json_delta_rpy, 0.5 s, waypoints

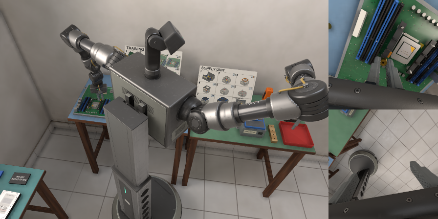R 400 -490 1321, 0 0 -100, 0 -100 0, 110. L 129 593 910, 0 0 -100, -76 65 0, 14. Base. Camera -523 -547 2129, 53 44 -73, 67 -74 4

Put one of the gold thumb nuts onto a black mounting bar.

{"right": {"position": {"x": 0.2, "y": 0.0, "z": -0.1}}, "left": {"position": {"x": 0.1, "y": 0.1, "z": -8.9}, "grip": 0.00}}
